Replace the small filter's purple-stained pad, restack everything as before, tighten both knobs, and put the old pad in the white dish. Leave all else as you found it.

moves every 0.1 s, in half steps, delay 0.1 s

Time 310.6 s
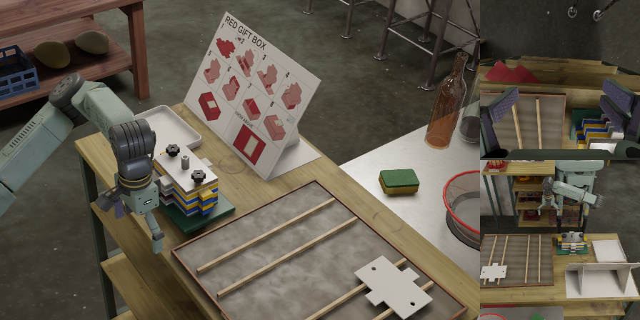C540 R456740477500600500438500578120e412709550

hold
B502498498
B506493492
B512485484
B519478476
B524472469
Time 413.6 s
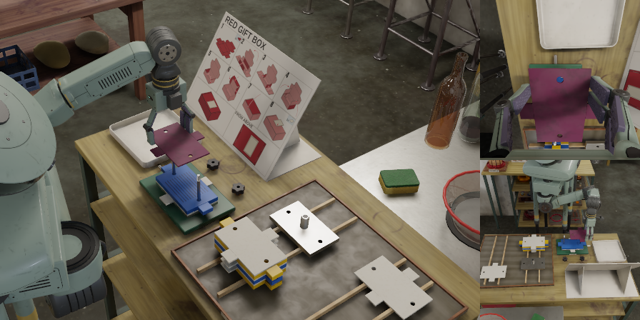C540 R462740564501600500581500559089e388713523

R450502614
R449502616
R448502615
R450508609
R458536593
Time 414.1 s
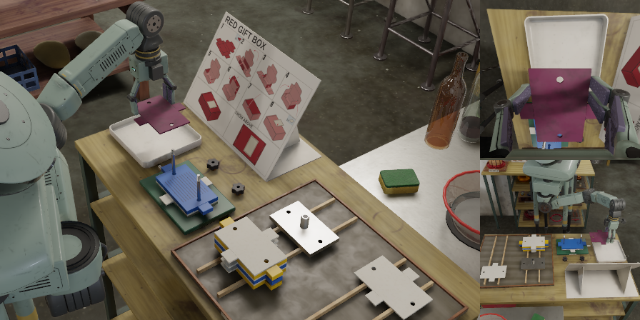C540 R448740595501600499581500559089e397714528

R469562572
R483562539
R496544513502500501500
R499524502
hold
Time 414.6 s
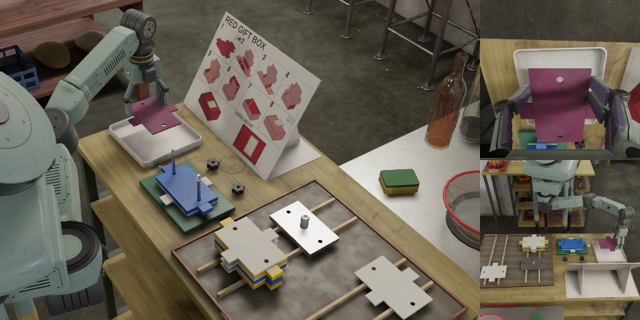C540 R442753607500600500581500559089e402720532

hold
R502500501
R502502501
R502514501
R499528502
R501548503
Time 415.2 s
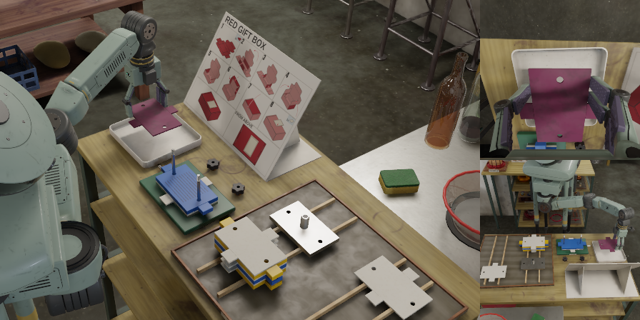C540 R443754607500600500581500559089e401721532

R503562504
R501562503
R500552500
R501536498
R500522500500500500512
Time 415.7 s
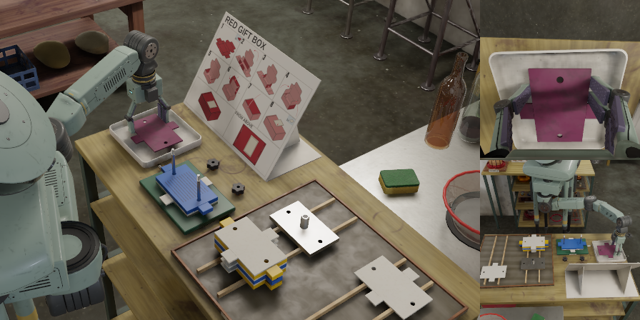C540 R443769608500600500581500559089e397728532

R500510500
hold
hold
hold
hold
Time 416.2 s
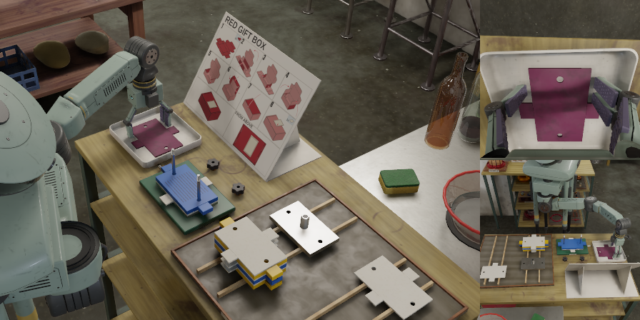C540 R443772608500600500581500559102e396730532

R500482500
R500460500
R500426500
R500396500
R504380497
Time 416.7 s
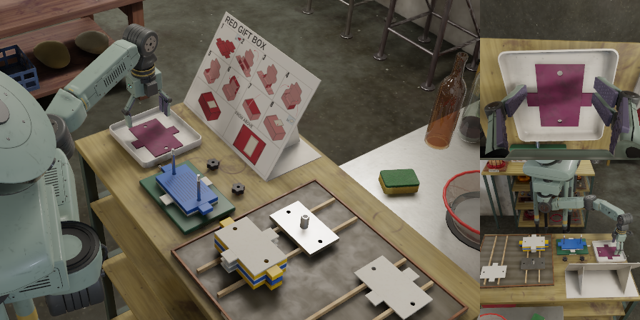C540 R443760608500600500581500559102e399725532

R512384488
R545418460
R577462431
R590492417e487500500
R592500414
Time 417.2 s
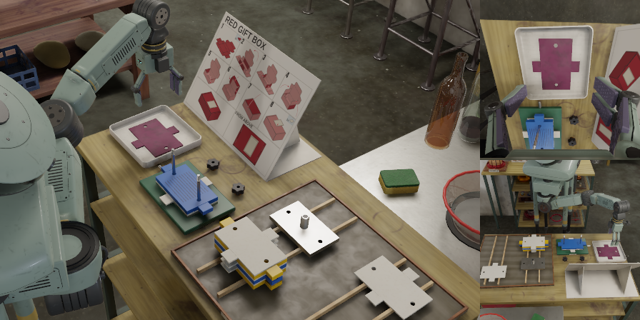C540 R455739597500600501581499559102e406713530

R594504413
R597504412
R598504410
R594502413
R597502412
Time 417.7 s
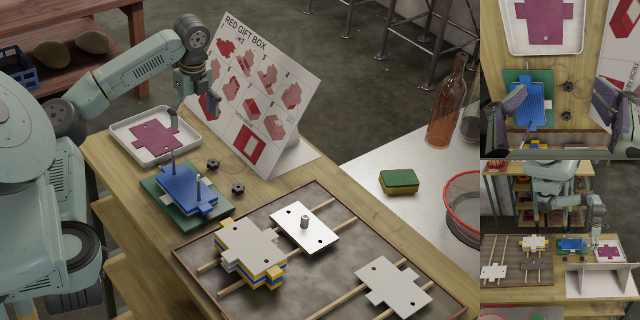C540 R480739574500600501581500559102e408712530

R597502412
R598504410
R595502411
R595500411
R596500414
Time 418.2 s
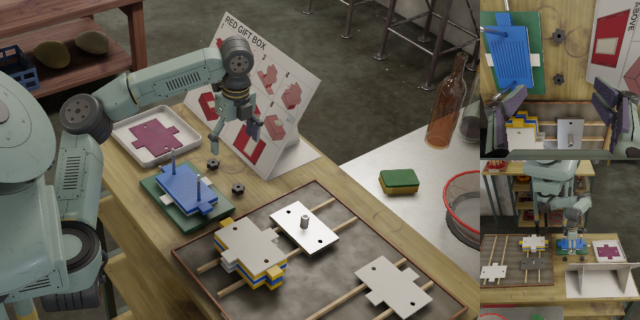C540 R507739550500600501581500559102e422709531

R594502415e580496493
R594502413
R594502415
R594500415
R596500414
